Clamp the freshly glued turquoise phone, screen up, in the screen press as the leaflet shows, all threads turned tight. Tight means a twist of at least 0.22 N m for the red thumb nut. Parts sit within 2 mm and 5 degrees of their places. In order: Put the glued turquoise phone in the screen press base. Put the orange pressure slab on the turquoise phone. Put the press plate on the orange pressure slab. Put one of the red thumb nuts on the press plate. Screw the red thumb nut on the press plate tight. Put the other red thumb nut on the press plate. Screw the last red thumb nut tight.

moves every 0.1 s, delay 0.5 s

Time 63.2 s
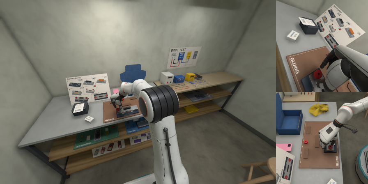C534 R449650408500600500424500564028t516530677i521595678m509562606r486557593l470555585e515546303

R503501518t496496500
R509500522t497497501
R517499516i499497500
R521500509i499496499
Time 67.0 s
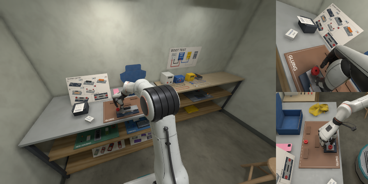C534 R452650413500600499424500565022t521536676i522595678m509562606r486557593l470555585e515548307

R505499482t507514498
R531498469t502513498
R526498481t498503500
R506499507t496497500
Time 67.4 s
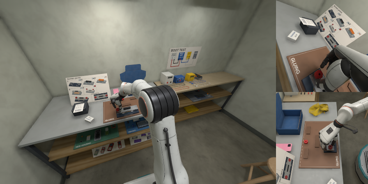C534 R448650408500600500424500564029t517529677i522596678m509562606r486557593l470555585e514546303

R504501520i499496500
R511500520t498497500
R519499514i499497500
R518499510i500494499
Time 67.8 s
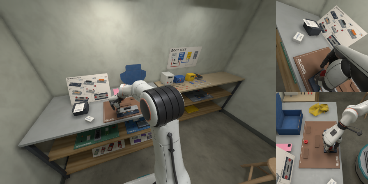C534 R451650400500600500424500565017t525541676i522596678m509562606r486557593l470555585e518543297

R496499518
R473500525i500494499
R477501511i500499500
R494499490i500501500
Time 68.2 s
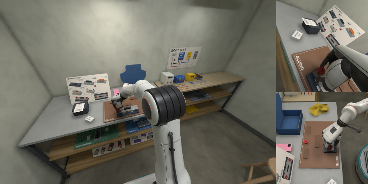C534 R454650405500600500424500564022t522538676i521600679m509562606r486557593l470555585e518544300

R496497480t504503500i500502500
R489499480
R485499484t508505500
R489499489t509509500
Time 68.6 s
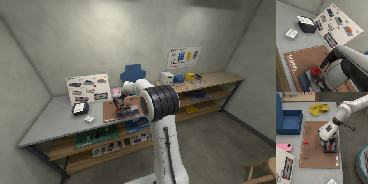C534 R452650413500600499424500565021t521537676i521594678m509562606r486557593l470555585e515548307

R505499497t506510499
R520500503
R518500504t499504499
R507499501t498502499
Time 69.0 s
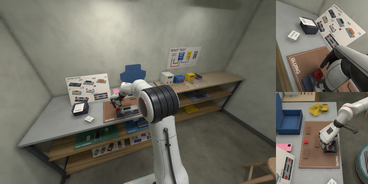C534 R449650408500600500424500564027t516530677i522596678m509562606r486557593l470555585e515546303

Rt497501500
Rt496500500
R501498498t496499500
R500498493t497499500
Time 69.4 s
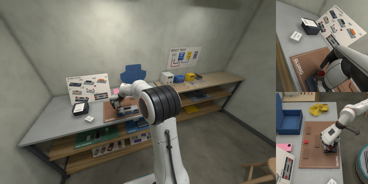C534 R451651407500600500424500565018t526540676i522596678m509562606r486557593l470555585e517545302

R501497489t498498500
R506498497
R513499507t500498500
R519499509
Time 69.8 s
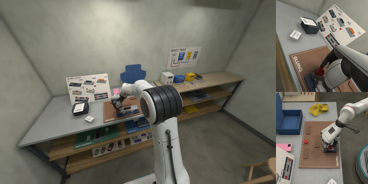C534 R452650407500600500424500565018t523540676i522596678m509562606r486557593l470555585e517545302

R518499508i500497499
R496500517i500495499
R473500525i500495499
R477501512i500498500
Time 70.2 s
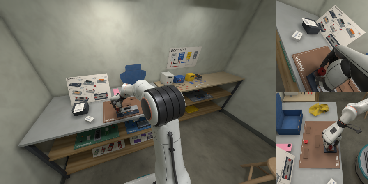C534 R453650405500600500424500565021t521538676i522598678m509562606r486557593l470555585e517544300

R494499491i500500501
R496498480t504504500
R489499479t506503500
R486499484t508505500
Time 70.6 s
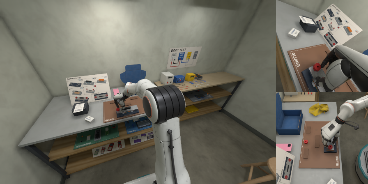C534 R456650410499600500424500565021t521537676i522597678m509562606r486557593l470555585e517545304

R490499489t509509499i500500499
R505500497t505509499
R519500503t502508499
R518499504
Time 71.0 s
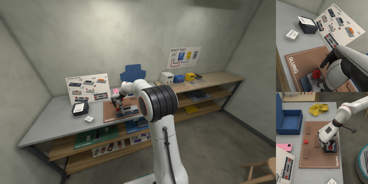C534 R450650410500600500424500564025t516533677i522596679m509562606r486557593l470555585e515546304

R508499501t498502500
Rt497500500
Rt496499500
Rt497500500i500499500
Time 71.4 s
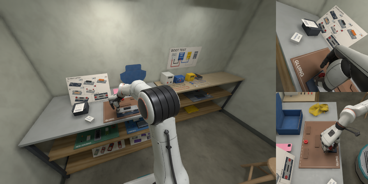C534 R448650406500600500424500565020t525538677i522596678m509562606r486557593l470555585e515545302

Rt498499500i499497500
hold
Ri499496500
Ri500496500
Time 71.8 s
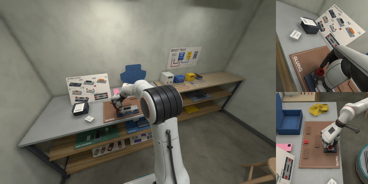C534 R452651407500600500424500565018t525540676i522596678m509562606r486557593l470555585e517545302

Ri501496500
Rt500507499i501494499m500500499r500500499l500500499
Rt501514497i502487496m500499495r500500496l501500496
Rt502520495i503481494l501501496
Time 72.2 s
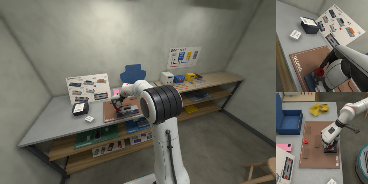C534 R452651407500600500424500565018t522539677i521593678m509562606r486557593l470555585e517545302

Rm500500495r500500496l501501496
R501499499500502500500t501519495i502481494m500500495r500500496l501501496
R501499499500509500500r500501496
R501499499500517500500i503481494m500500496r500501496l500501497
R501499499500520500500m500500496r500501496l500501497
R501499499501519499500t503519495m500500496r499501496l500501497
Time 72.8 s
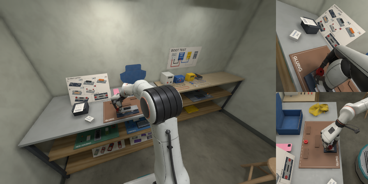C534 R452651407500600500424500565014t522542676i522591678m509562600r486557589l470556581e517545302

R501499499501518499500m500500496r499501497l500501497
R500499499501517499500
R501499499500518499500m500501497r500502498l500501498
R501499499500518499500
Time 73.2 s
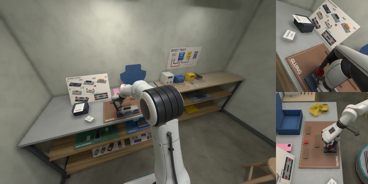C534 R452651407500600499436500577014t520542676i522591678m510562595r486558585l470557577e516544300

R501499499501519499500t504519495m500502499r500502499
R500499499501522499500
R500499499500524499500
R501499499500526499500
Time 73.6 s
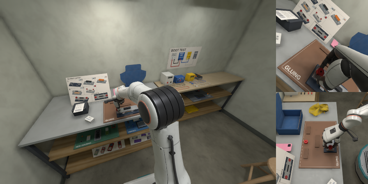C534 R452651407500600500459500591014t520542676i522591678m510562591r486559581l469559573e515543297

R501499499501528499500
R500498500501528498500
R500499500500528498500
R501499500500527499500t506519495i502482495
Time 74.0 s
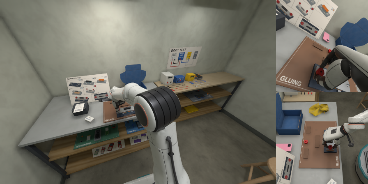C534 R452651407499600499494501600015t520542676i522591678m510564589r486561580l469559572e512543296

R501498499500527499500
R501498499500528499500
R500499500500528499500t508519495
R501499500499528499500
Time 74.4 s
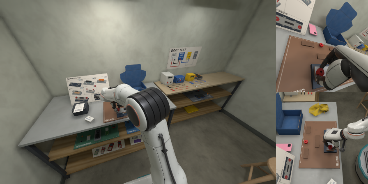C534 R452651407499600500531500595014t519542676i522590678m510564589r486561580l469559572e507546298

R501499499499528499500
R501499499499528499500
R500499499499528499500t510519495i502484495
R501498500499528499500
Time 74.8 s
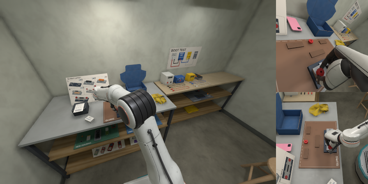C534 R452651407499600501567500575014t518542676i522590678m510564589r486561580l469559572e499551303

R501498500499529500500
R501498499500528500500t512519495
R501499499500526500500
R501499499499519500500t515519495i501485495
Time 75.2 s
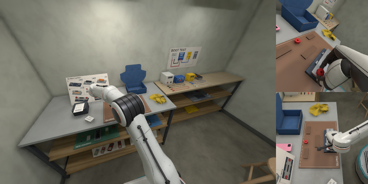C534 R452651407500600501591500542013t517542676i523589678m510564589r486561580l469559572e492560311

R501499498499513501500
R501499499501496500500
Rt517519494
hold
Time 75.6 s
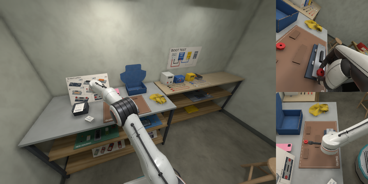C534 R452650407500600501600500497013t515543676i523589678m510564589r486561580l469559572e484575323

hold
hold
Rt508511498i500491498
Rt501501500i500499500
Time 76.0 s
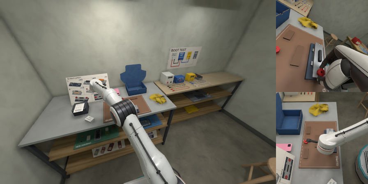C534 R452651407501600502600499496013t517543676i523589678m510564589r486561580l469559572e484577324

Rt500499500i500501500
Rt500499500i500501500
Rt501499500i500502500
Rt501498500i500502500
Rt503493500i500507500m500499505r500498503l500499502
Rt504494500i499506500m500498510r500499505l501497508
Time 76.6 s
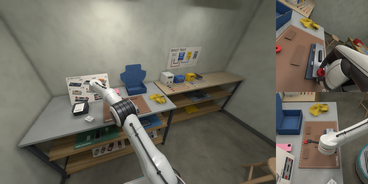C534 R452650407501600502600499496015t516541676i523591678m510564589r486561580l469559572e484576323

Rt503496501m499498511r500499505l500499506
Rm499500508r500498509l500499503
R501498499t501500500m500500503l500500502
R501497499t501500500m500500503r500499506l501500502
R501494500m500500503l501500502
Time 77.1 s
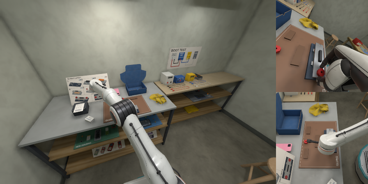C534 R452651407501600502600499495023t518536676i523596678m510563593r486559582l469558574e484576323

R501491500r500500502l501500502
R502489502500498500500l500500502
R502488507499494500500m500500501l500500502
R502488513499491500500
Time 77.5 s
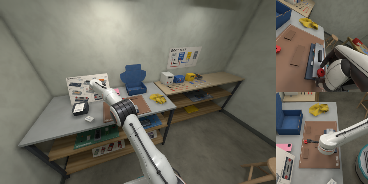C534 R452650407501600502600499495026t520534677i522599678m509562602r486557591l469557579e484576323

R502491519500489501500l501499501
R503494524501487501500l501499501
R503496527501485500500
R503498528500484500500l500500501
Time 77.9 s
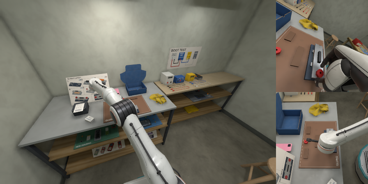C534 R452647408501600502600499498026t521533677i522599678m509562605r486557594l469557582e484576323

R502499527500483501500
R503499528501483501500
R503499528502483501500
R502499529502482501500
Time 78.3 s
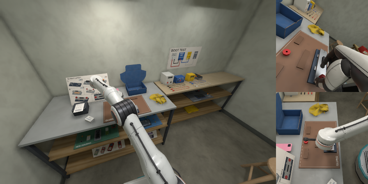C534 R453644416500600501599500513026t521533677i522599678m509562605r486557594l470556584e485577325

R502499528501482501500
R503499529501482501500
R502499529501482501500
R502499529502482502500
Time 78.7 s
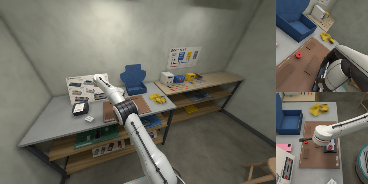C534 R454643429501600499591500540026t521533677i522599678m509562605r486557594l470556585e487580328

R502501529502483502500
R502503527501483501500
R502508525501484501500
R502512519502486502500
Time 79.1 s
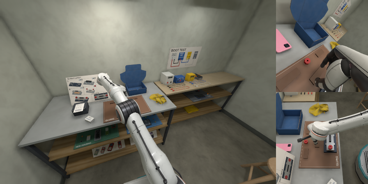C534 R454644440501600499579500561026t521533677i522599678m509562605r486557594l470556585e488581330

R502514512502487502500
R500514506501489502500
R500511502501491501500
R501509500501494501500
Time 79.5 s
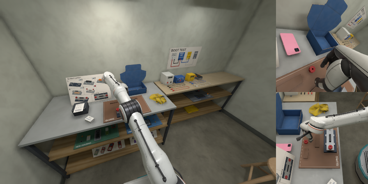C534 R455645454501600498558501581026t521533677i522599678m509562605r486557594l470556585e492587336

R501505499
R501503499
hold
hold
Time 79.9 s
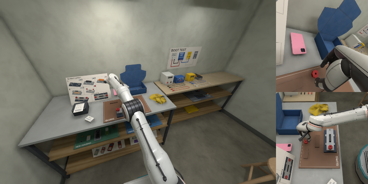C534 R455651458500600498542501591026t521533677i522599678m509562605r486557594l470556585e495584335

hold
R499501499501500500500
R498504499
R498509499
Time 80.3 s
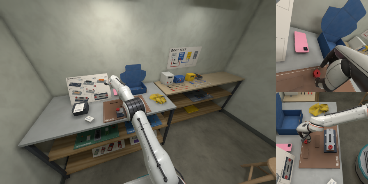C534 R455654459500600499538501592026t521533677i522599678m509562605r486557594l470556585e495582335

R500512500
R501511500
R501506499
R501502499
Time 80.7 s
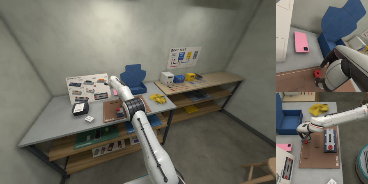C534 R454655459500600500538500592026t521533677i522599678m509562605r486557594l470556585e495582335

hold
hold
Rt500503500i499498500
Rt500505500i499496500
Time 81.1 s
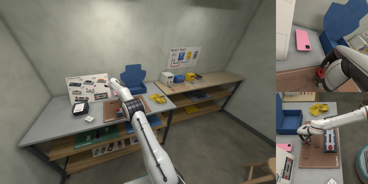C534 R454660459500600500539500592026t521533677i522599678m509562605r486557594l470556585e495583335

Ri499495500
Rt500504500i500495500
Rt500504500i500494500
Rt500504500i500494500
Rt500504500i501494500
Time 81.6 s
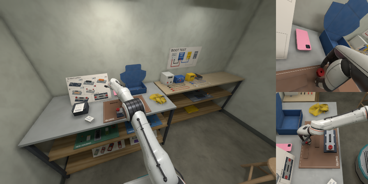C534 R454660459500600500538500592022t521536677i521598678m509562605r486557594l470556585e495583335

Rt500501499i500497499
Rt501505499i501494498m500500498r500500498l501500498
Rt501509497i501491497m500499495r500500496l501500496
R501498499t501510498r500500496
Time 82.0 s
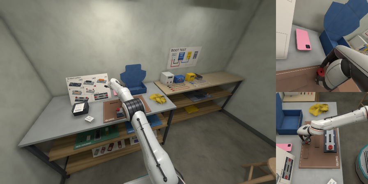C534 R454660459500600500538500592015t521541677i521591678m509562605r486557594l470556585e495583335

R501496499t500511498i501491498m500500495r500500496l501501496
R501493499m500500495r500500496l501501496
R501488499t501510498m500500496r500500496
R501484499500498500500m500500496r499501496l500501497
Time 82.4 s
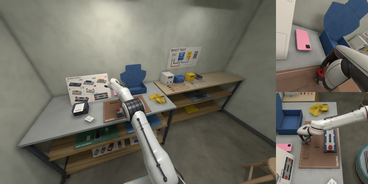C534 R454660459500600500538500592014t521541677i522589678m509562604r486557593l470556583e495583335

R501478499500494500500m500500496r499501496l500501497
R503474498500490500500m500500496r500501496l500501497
R509472492500488500500m500501496r500501497l500501497
R515474485500486500500
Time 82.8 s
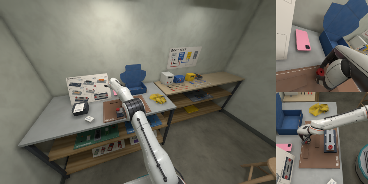C534 R454658459500600500539500592012t521542677i522590678m509561597r486557587l470557578e495583335

R521483479500485501500m500502498r499502498
R526493475500484501500
R528498473500484501500
R528498473500484501500r500502499
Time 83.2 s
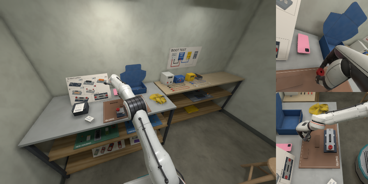C534 R455649458500600500528500596013t521542677i522590678m510562592r486558582l470558574e497579333

R527499473499483501500
R528499473499482500500
R528499474499483500500
R527499474499483501500
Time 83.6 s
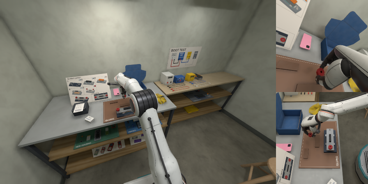C534 R465643448501600501502499600014t521542677i521590678m510564590r486559580l469559573e509558320

R527500473498484501500
R526499474498485501500
R524500477498486501500
R521501480499487501500
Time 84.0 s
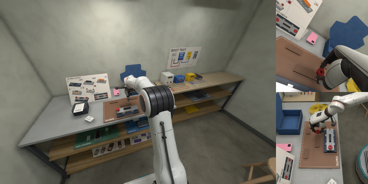C534 R477643436501600502476499597014t521542677i521590678m510564590r486561580l469559572e518549310

R516502483499488501500
R512502488499491500500
R507504493498495500500
R503504496
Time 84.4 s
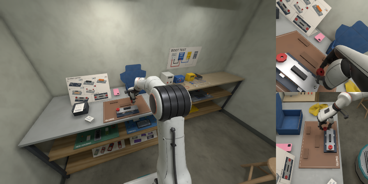C534 R488643426500600501454499589014t521542677i521590678m510564590r486561580l469559572e525544302

R502503498
R501502499
hold
hold
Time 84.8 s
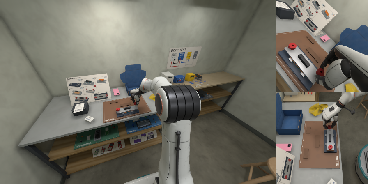C534 R493645421500600501442499582014t521542677i521590678m510564590r486561580l469559572e527543300

hold
hold
hold
hold
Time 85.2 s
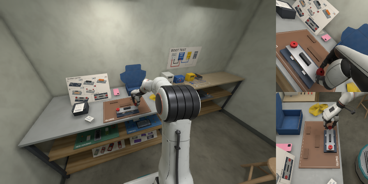C534 R494646420500600500442500582014t521542677i521590678m510564590r486561580l469559572e527543301

R501501499
R501502500
R500503499
R500502499
R500501499
R501502499
R501503499
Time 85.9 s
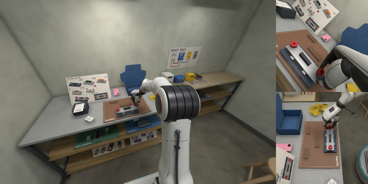C534 R494647420500600500442500582014t521542677i521590678m510564590r486561580l469559572e527543301

R501503499
R500502499
R500502499
R500501499
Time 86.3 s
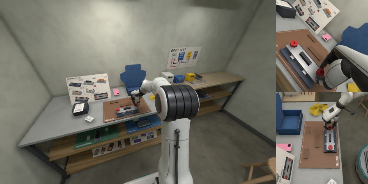C534 R494648420500600500442500582014t521542677i521590678m510564590r486561580l469559572e527544302

hold
R500499499
hold
hold
